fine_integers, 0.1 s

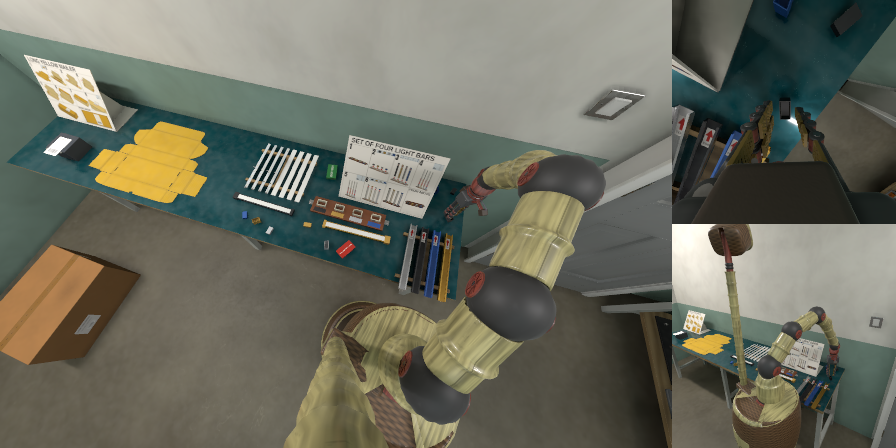R 700 2 797, 0 0 -100, 73 -68 0, 36. Base. Head 31 66. Camera 31 223 1723, 34 21 -92, 52 -85 0
69960,211,79694,-28756,-12569,25,3601,0,0,0,5480,11541

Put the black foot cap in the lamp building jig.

70047,151,78023,-28891,-12375,36,3601,0,0,0,5480,11541
